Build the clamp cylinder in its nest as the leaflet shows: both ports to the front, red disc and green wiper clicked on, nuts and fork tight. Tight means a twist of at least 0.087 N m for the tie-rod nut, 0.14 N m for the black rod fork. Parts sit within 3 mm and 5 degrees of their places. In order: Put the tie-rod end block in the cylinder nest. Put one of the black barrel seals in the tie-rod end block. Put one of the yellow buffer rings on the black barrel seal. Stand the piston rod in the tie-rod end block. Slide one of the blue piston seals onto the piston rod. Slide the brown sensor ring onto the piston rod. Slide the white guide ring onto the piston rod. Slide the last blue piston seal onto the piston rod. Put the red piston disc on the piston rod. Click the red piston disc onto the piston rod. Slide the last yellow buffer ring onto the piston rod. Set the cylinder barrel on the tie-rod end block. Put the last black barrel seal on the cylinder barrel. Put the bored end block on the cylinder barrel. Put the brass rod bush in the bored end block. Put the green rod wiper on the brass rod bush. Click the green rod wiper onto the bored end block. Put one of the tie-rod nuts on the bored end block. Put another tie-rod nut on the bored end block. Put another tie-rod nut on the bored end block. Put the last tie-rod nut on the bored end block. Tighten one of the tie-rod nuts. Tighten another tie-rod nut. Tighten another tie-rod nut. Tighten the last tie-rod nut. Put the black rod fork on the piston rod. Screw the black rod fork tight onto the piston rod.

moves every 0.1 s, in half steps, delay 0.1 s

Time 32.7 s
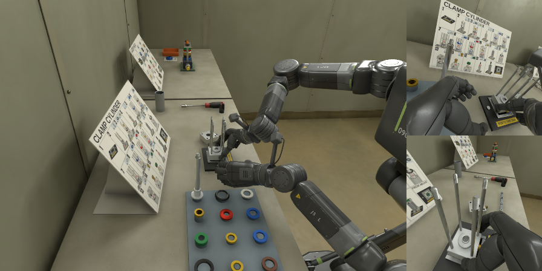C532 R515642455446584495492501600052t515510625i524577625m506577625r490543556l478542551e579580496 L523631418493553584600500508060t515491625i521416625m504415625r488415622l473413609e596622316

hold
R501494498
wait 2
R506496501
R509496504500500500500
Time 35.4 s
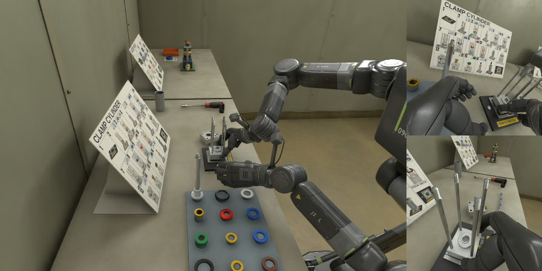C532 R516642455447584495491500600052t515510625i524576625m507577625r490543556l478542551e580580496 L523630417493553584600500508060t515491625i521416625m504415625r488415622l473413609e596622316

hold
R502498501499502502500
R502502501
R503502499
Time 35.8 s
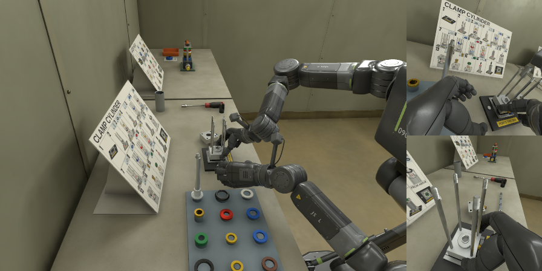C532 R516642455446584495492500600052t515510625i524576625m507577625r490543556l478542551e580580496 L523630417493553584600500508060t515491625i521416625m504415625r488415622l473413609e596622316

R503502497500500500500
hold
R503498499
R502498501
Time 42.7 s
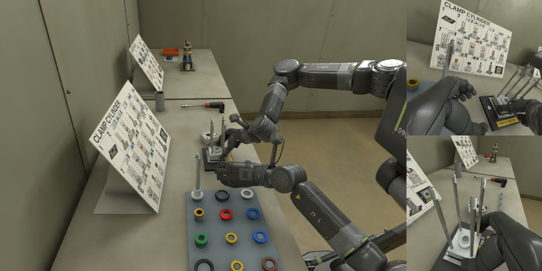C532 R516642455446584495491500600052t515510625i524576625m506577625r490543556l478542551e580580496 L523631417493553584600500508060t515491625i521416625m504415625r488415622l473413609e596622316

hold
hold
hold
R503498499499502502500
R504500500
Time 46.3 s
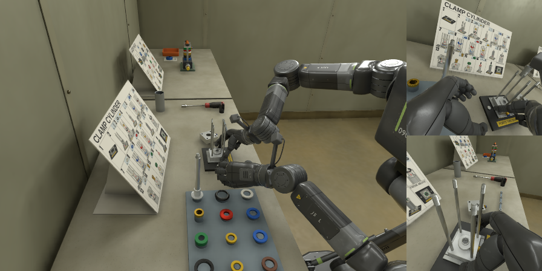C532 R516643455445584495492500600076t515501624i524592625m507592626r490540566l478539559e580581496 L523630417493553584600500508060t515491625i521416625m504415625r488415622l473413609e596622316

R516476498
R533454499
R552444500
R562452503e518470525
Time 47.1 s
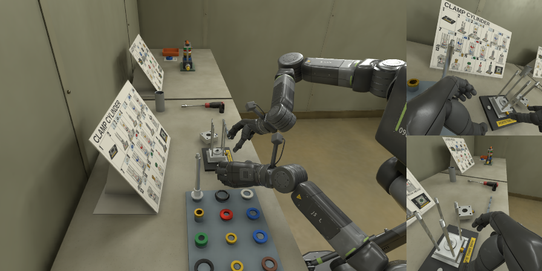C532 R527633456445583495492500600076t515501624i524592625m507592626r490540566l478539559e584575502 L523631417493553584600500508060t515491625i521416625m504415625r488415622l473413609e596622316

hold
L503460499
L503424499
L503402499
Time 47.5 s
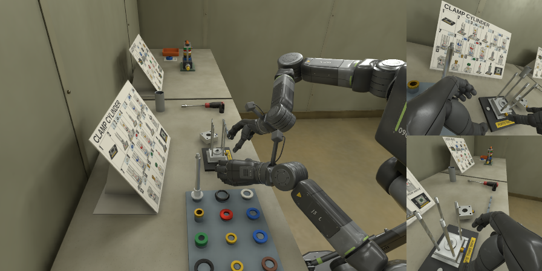C532 R527633456445584495492500600076t515501624i524592625m507592626r490540566l478539559e584575502 L523626417493553584600500508060t515491625i521416625m504415625r488415622l473413609e595622316

L503406499e466462498
L503406499e463458500
L502406496e464456502
L503406497e467456506
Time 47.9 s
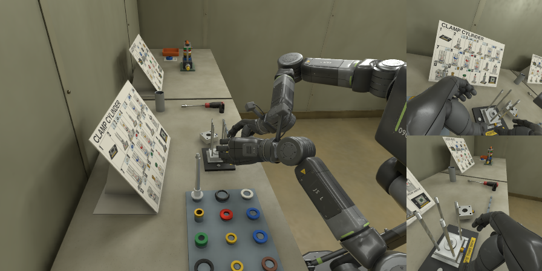C532 R527633456445584495492500600076t515501624i524592625m507592626r490540566l478539559e583575502 L523607417493553584600500508060t515491625i521416625m504415625r488415622l473413609e588614316

L503412499e469456506
L503442499
L503474499
hold
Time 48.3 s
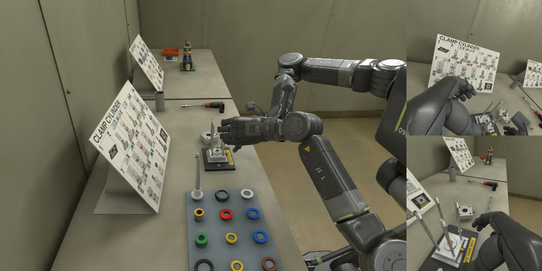C532 R527633456445584495492500600076t515501624i524592625m507592626r490540566l478539559e584575502 L523593417493554584600500508060t515491625i521416625m504415625r488415622l473413609e583606317

hold
hold
B500498500
B500490500
B500479500
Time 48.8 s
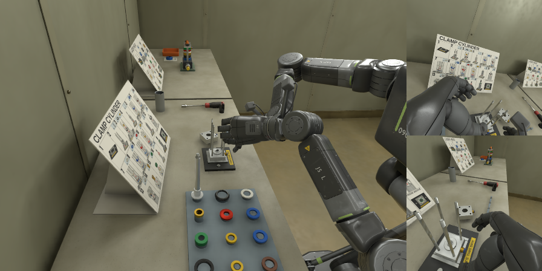C532 R527633456445584495492500600076t515501624i524592625m507592626r490540566l478539559e583575502 L523593418493553584600500508060t515491625i521416625m504415625r488415622l473413609e582606317

B499468500
B499459500
B499451500
B500447499
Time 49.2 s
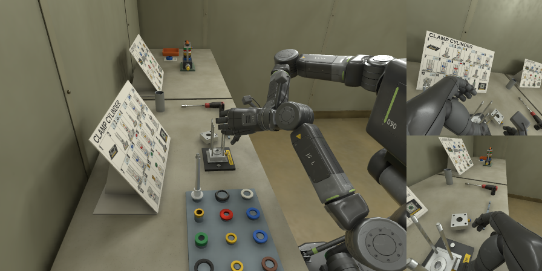C532 R526633471445584495492500600076t515501624i524592625m507592626r490540566l478539559e583575515 L522593432493553584600500508060t515491625i521416625m504415625r488415622l473413609e582606330

B499442499
B499442500
B499441500
B499445500
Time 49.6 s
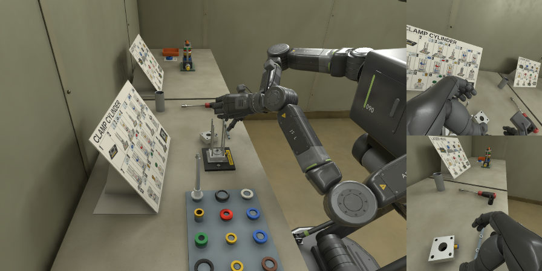C532 R524633496445584495492500600076t515501624i524592625m507592626r490540566l478539559e581575539 L520593458493553584600500508060t515491625i521416625m504415625r488415622l473413609e580606354

B499448500
B500454500
B500463500
B500472500
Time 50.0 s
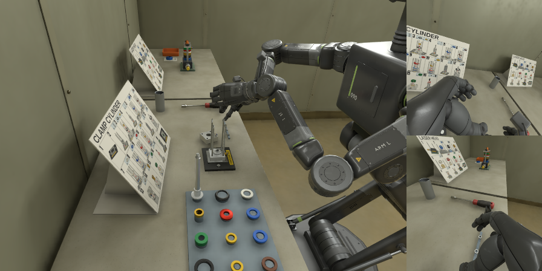C532 R523633518445584495492501600076t515501624i524592625m507592626r490540566l478539559e579575561 L519593480493554584600500508060t515491625i521416625m504415625r488415622l473413609e578606376

B500483500
hold
hold
hold
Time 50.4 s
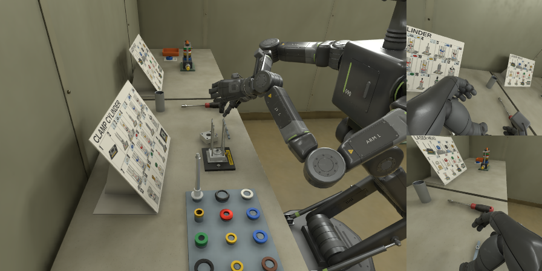C532 R522633524445584495492500600076t515501624i524592625m507592626r490540566l478539559e579575569 L518593485493554584600500508060t515491625i521416625m504415625r488415622l473413609e578606384

hold
hold
hold
hold
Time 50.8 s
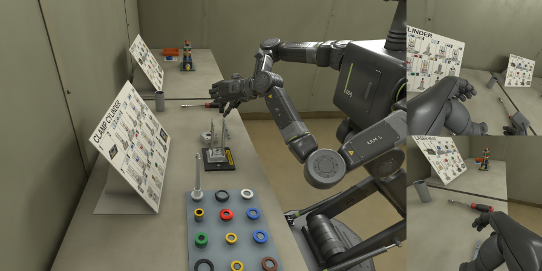C532 R522633524445584495492500600076t515501624i524592625m507592626r490540566l478539559e579575569 L518593485493553584600500508060t515491625i521416625m504415625r488415622l473413609e578606384

hold
hold
L503498499t500501500i500499500m500502500
R502498501 Lt500506501i499493501m500513496r500508499l500502500
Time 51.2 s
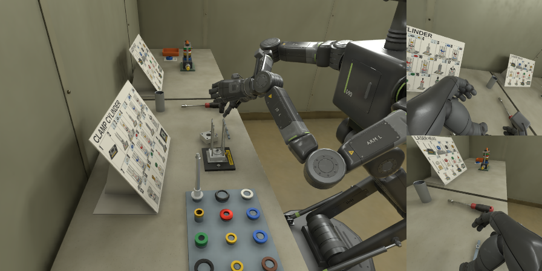C532 R523633523445584495492500600076t515501624i524592625m507592626r490540566l478539559e579575569 L518593485493553584600500508060t515491625i521416625m504415625r488415622l473413609e578606384

Lt500514500i497485500m501530480r501531486l503521499
Lt500518499i495482499m501535462r502541466l506542484
Lt500516497i495486497m502527459r502535453l506545460
Lt500509498i498493498m501512473r501516463l503527455
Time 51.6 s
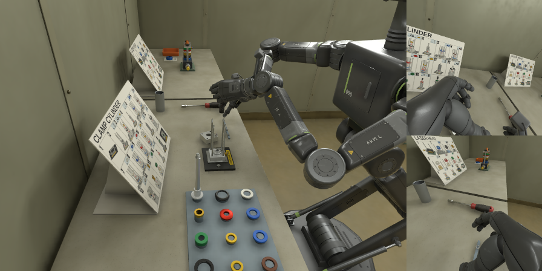C532 R522633524445584495492500600076t515501624i524592625m507592626r490540566l478539559e579575569 L518593485493553584600500508067t515506625i517399625m505450597r489451599l477446602e578606384

Li499497499r501504481
Lm500501494l500499487
Lm500500495r500500498l501500497
Lr500500498l501500498
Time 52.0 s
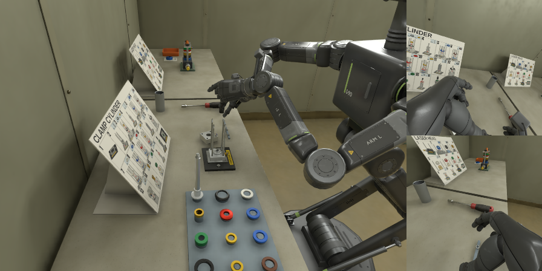C532 R523633524445584495492500600076t515501624i524592625m507592626r490540566l478539559e579575569 L518593485493553584600500508072t515512623i516394624m506456577r490460571l478462562e578606384

Lr500500498
Lr500500498
Lr500500498l500499499
Lr500500498
Lr500500498
Ll500500499
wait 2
R500496489497486503500 L506500455496486498500t500498501i499508502
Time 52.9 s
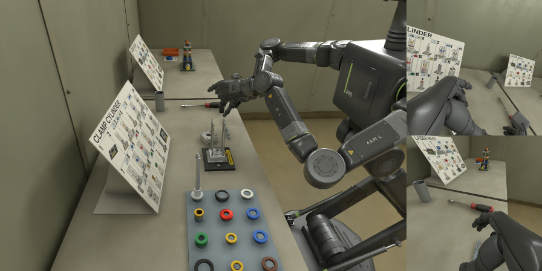C532 R523633524445584495492500600076t515501624i524592625m507592626r490540566l478539559e579575569 L518593485493553584600500508072t515512623i516394624m506456575r490460567l479461559e578606384

R499496482493472506500 L510504411493474495500t500493501i500513502
R499496478492464508500t500505500i500498500m500498499 L511514387493466495500t500488501i500517501
R499494476492462508500t500502500m500498500 L508524390491466496500t500486501i500512500e532514440
R497494477492464508500t500506500i500497500m500497500 L503538397491466496500i500510500e534514445
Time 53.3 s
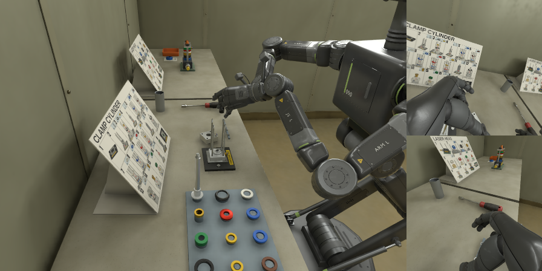C532 R522633520444581482473504596073t515503624i524591625m507591625r490540566l478539559e583574573 L519595468480557580597498526057t515505624i515410626m506456575r490460567l479461559e581609377

R496496479490464509500t500499500i500499500m500499500 L499544400492466494500t500495499e537516448
R496498479490464509500t500499500 L497552405492466494500t500498498e540520456
R499496478491462507500t500499500i500499500 L496556407492466494500t500493499e541520459
R497496477492462508500 L496560407492466494500t500493500i500509499m500500499r500499499e542520462
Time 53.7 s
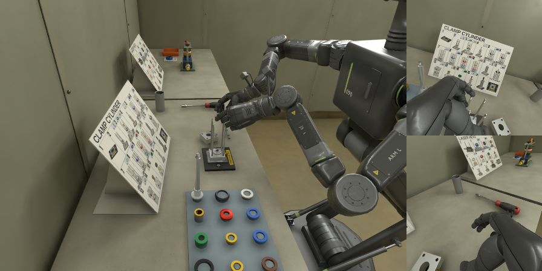C532 R521632515447576463450507586070t515504625i524590625m507589625r490540566l478539559e589573578 L518605448465563569588497548044t515495624i515417626m506456575r490460567l479461559e589612366

R497496477492464508500t500501500m500499500 L498558408492468494500t500499500i500501500e541518465
R497496477491464507500t500504500i500498500m500497500 L496556407491468496500t500497500i500501500e540516467
R497496477491464507500t500501500i500499500m500498500e540524519 L496556412491468496500t500499500i500495500e536514472
R493496480492464509500t500504500i500498500m500498500e542536518 L496556412492468494500m500500501e534512476
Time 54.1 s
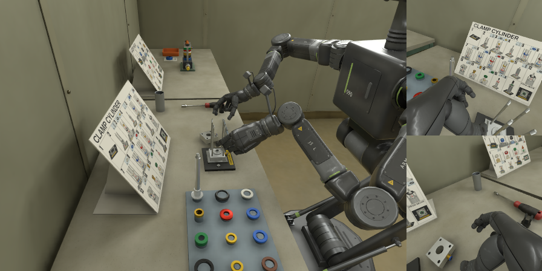C532 R520632509456571446429509570067t515506625i524588625m506588625r490540566l478539559e595572582 L517617429453568556575497566037t515490624i515420626m506456574r490460566l479461559e598616359

R494496482492464509500t500499500i499500500e535526515 L496558412492468494500e534510477
R493494480492464509500t500500499i500499500 L495558409492466494500e532508481
R495496476491464507500t500499500 L494560413493468497500e530510485
R493498475491464507500t500501500 L495566430494474498500e527514492
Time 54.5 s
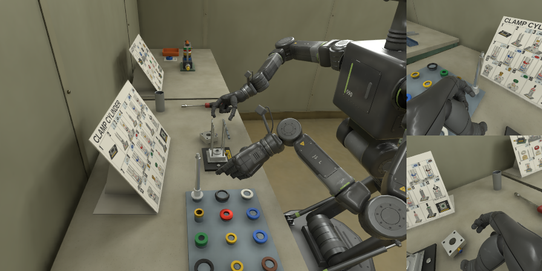C532 R519631505468566432413508549065t515507624i523587625m506587625r490540566l478539559e602577585 L516630411444573541558499582038t515489624i515417625m506456575r490459566l479461559e605618354

R493498475491464507500i500499500m500499500 L498572454494482498500e525516498
R493496475492464508500i500499500e494502498 L500550478
R495496476492464508500t500501500i500498500m500498500e486500492 L501520492
R493496475491462507500t500504500e476486490
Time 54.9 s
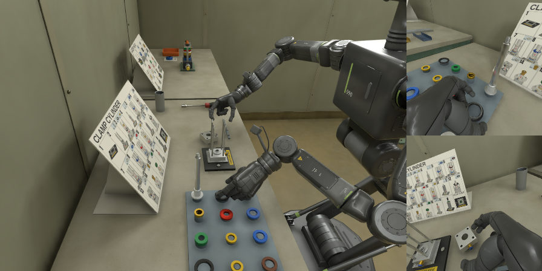C532 R518631499484560422403506525064t515507624i524586625m506586625r490540566l478539559e601576585 L515641402441574532549500587038t515489624i515417625m506456575r490459566l479461559e610620353

R492494473491462507500t500501500
R491496475490464509500t500504500i500498500m500498500
R491494476492466509500t500499500i500499500m500499500
R495496487496478505500
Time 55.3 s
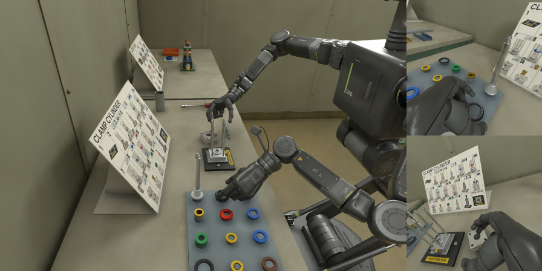C532 R517630494502554416400501499059t515510624i524584625m506584625r490540566l478539559e593569581 L515641402441574532549501587038t515489624i515417625m506456575r490459566l479461559e610620353

R501498494499490502500t500499500
hold
hold
hold
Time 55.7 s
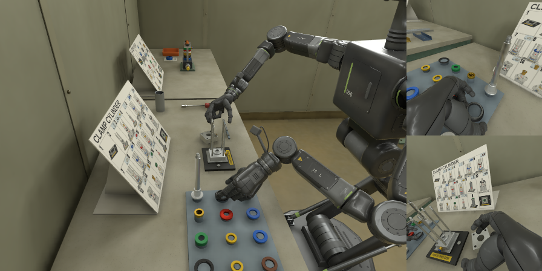C532 R517630493507553416400500492060t515509624i524584625m506584625r490540566l478539559e588564578 L515641402442574532549501587038t515489624i515417625m506456575r490459566l479461559e610620353

hold
hold
L500498500
R503498499
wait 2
L502512494
L501526492503498499500
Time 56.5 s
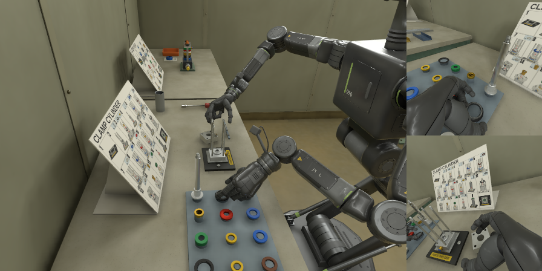C532 R517630493507553416400500492060t515509624i524584625m506584625r490540566l478539559e588564578 L515641402442574532549501587038t515489624i515417625m506456575r490459566l479461559e610620353

L501530492
L502522496
hold
L503504499
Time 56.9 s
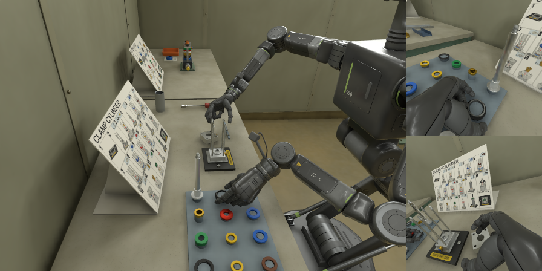C532 R517630493507553416400500492060t515509624i524584625m506584625r490540566l478539559e588564578 L515647401442574533548499588038t515489624i515417625m506456575r490459566l479461559e611622354

hold
Lt500495500i500505500
hold
Li500505500
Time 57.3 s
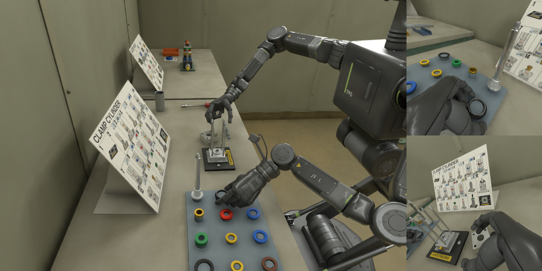C532 R517630493507553416400500492060t515509624i524584625m506584625r490540566l478539559e588564578 L515648401442574533548499588035t515487624i515419625m506456575r490459566l479461559e612622354

Lt500501500i499500500
Lt500499500i500501500m500500499
Li500502500
Lt500499500i500502500
Lt500499500m500500499
Lt500499500i500501500m500500501
Lm500500499
L501494498t500498500m500500501
L501486498i500501500
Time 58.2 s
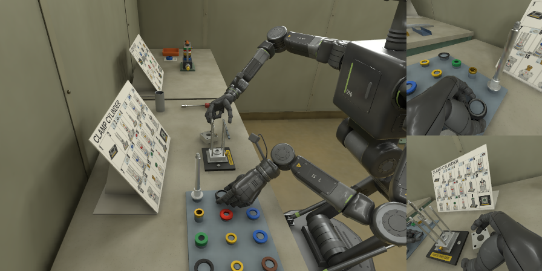C532 R517630493507553416400500492060t515509624i524584625m506584625r490540566l478539559e588564578 L515648401442574533548499588029t515484624i515424625m506456574r490459566l479461559e612622354

L503474499m500500499r500500499
L503464499i500502500l500499499
L503466499
hold
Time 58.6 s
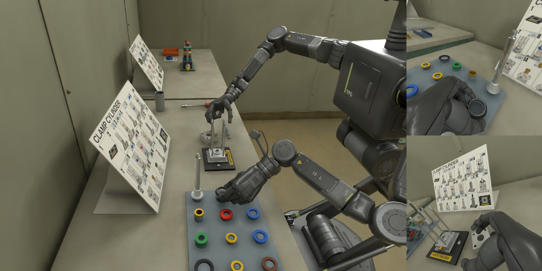C532 R517630493507553416400500492060t515509624i524584625m506584625r490540566l478539559e588564578 L515643401442574533548499588028t515483625i515424625m506456573r490460565l479461559e611621353

Lt500498500
hold
hold
L500464522500514500500e483484493
L496430544500528500500t500499500e469472491
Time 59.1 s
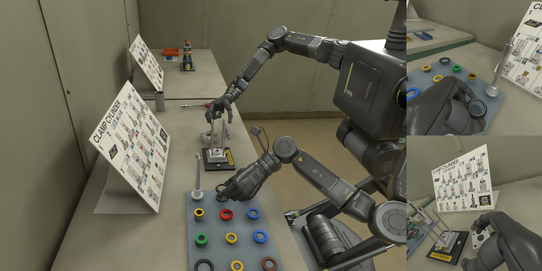C532 R517630493507553416400500492060t515509624i524584625m506584625r490540566l478539559e588564578 L515641401442574533548499588028t515483625i515424625m506456573r490459565l479460558e610620353

L496410555500534500500e461466494
L497410558500534500500e461468501
L497412558500534500500i500501500e459466504
L498412560500534500500e455464509
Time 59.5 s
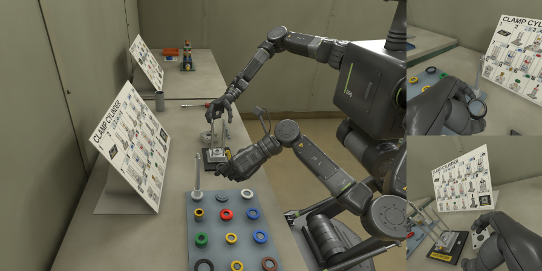C532 R517630493507553416400500492060t515509624i524584625m506584625r490540566l478539559e588564578 L514626412450575544565499576028t515483625i515424625m506456573r490459565l479460558e603615352

L497418564500534500500e453466513
L496426570500536500500e452468521
L495440578500536500500e453474530
L495454587501536503500e456478538
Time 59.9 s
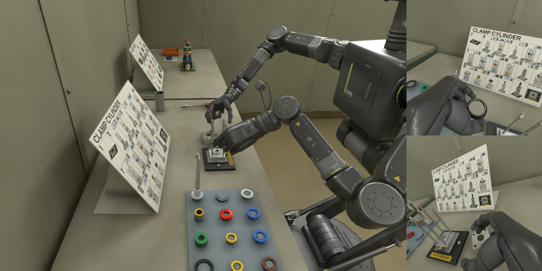C532 R517630493507553416400500492060t515509624i524584625m506584625r490540566l478539559e588564578 L513610425462575554581499558028t515483625i515424625m506456573r490459565l479460558e594608355

L496474596502536501500m500500501e459486545
L496490596500534500500e464492548
L498512582500528500500e475502544
L497526562500520500500
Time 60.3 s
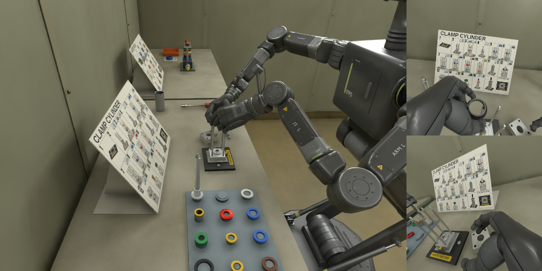C532 R517630493507553416400500492060t515509624i524584625m506584625r490540566l478539559e588564578 L512604445476575562593500536028t515483625i515424625m506456573r490459565l479460558e585604364

L500522530502510501500
L502508510
hold
hold
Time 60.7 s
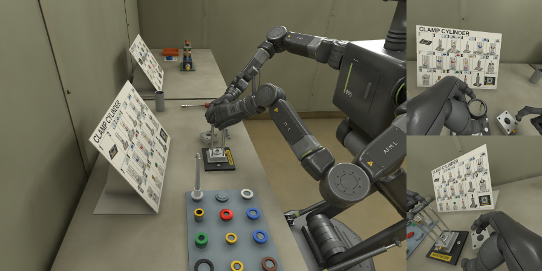C532 R517630493507553416400500492060t515509624i524584625m506584625r490540566l478539559e588564578 L512608454482575564596500527028t515483625i515424625m506456573r490459565l479460558e583606368

L501498498
L501508498
L503524497
L504546495
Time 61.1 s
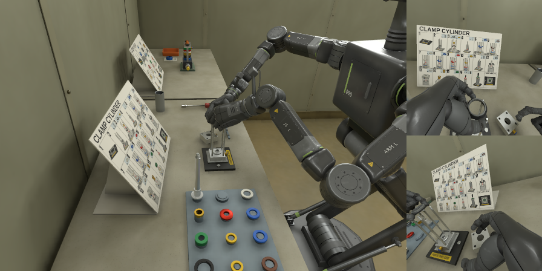C532 R517630493507553416400500492060t515509624i524584625m506584625r490540566l478539559e588564578 L512609454482574564596500527028t515483625i515424625m506456573r490459565l479460558e584606368

L502568496
L501584498
L503588499e529534497
L503588497e529530497
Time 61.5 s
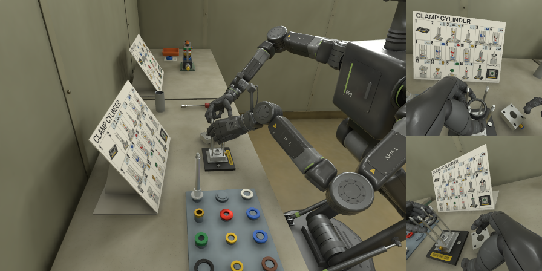C532 R517630493507553416400500492060t515509624i524584625m506584625r490540566l478539559e588564578 L512624453482574564596500527028t515483625i515424625m506456573r490459565l479460558e588612368

L502590496e530532502
L503572499e524528506
L503536499
L503506499
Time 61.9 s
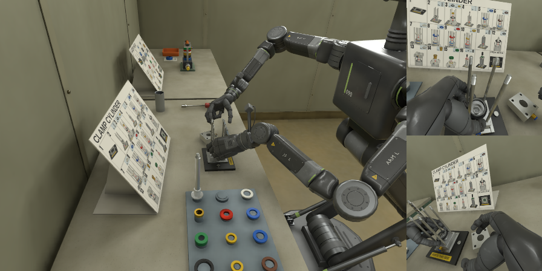C532 R517630493507553416400500492060t515509624i524584625m506584625r490540566l478539559e588564578 L512640453482574564596500527028t515483625i515424625m506456573r490459565l479460558e594618368

hold
hold
L501500498
L500502500
L502506501
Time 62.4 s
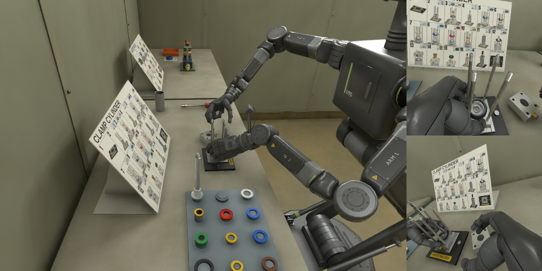C532 R517630493507553416400500492060t515509624i524584625m506584625r490540566l478539559e588564578 L512640453482574564596500527028t515483625i515424625m506456573r490459565l479460558e594619368

L503504499t500499500i500501500
L503502497t500499500
Lt500501500i500499500
Lt500502500i500498500
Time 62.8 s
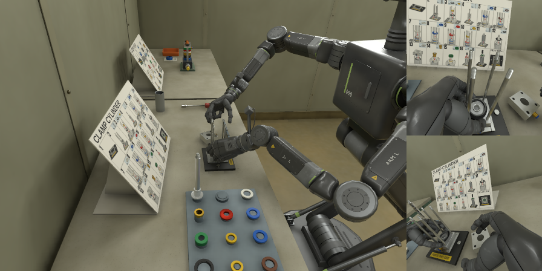C532 R517630493507553416400500492060t515509624i524584625m506584625r490540566l478539559e588564578 L512641453482574564596500527028t516483625i515424626m506456573r490459565l479460558e595619368

Lt500503500i500497500
Lt500503500i500497500
Lt500506500i500494500
Li500494500r500500501l500500501
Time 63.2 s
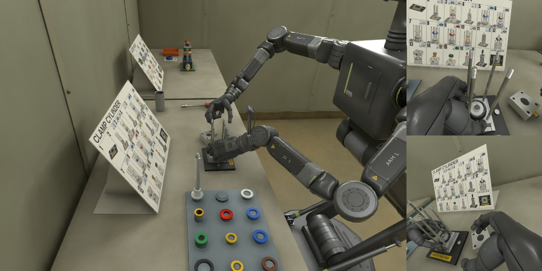C532 R517630493507553416400500492060t515509624i524584625m506584625r490540566l478539559e588564578 L512641453482574564596500527032t516486625i515421625m506456573r490459565l479460558e595619368

Lt500503500i500497500m500500501
hold
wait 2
L504482469
L505468437t500499500
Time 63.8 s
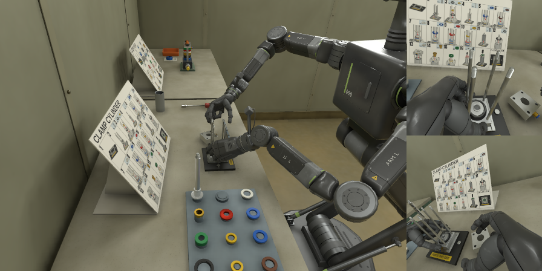C532 R517630493507553416400500492060t515509624i524584625m506584625r490540566l478539559e588564578 L512641453482574564596500527038t516490625i515417626m506456574r490459566l478460559e595620368

L506458409500502500500i500501500
L508460399500506500500t500498500i500502500e525454417
L507472392500514500500i500501500m500500499
L505486387500520500500i500502500m500501500
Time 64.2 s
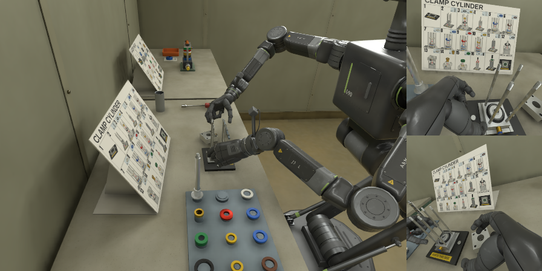C532 R517630493507553416400500492060t515509624i524584625m506584625r490540566l478539559e588564578 L513635438483575564597500526037t516489625i515418626m506456574r490459566l478460559e599614356

L504498384500524500500m500500499
L504498384500524500500r500500499
L504500384500524500500t500501500m500499500r500500501
L505498387500524500500t500499500i500502500r500500499
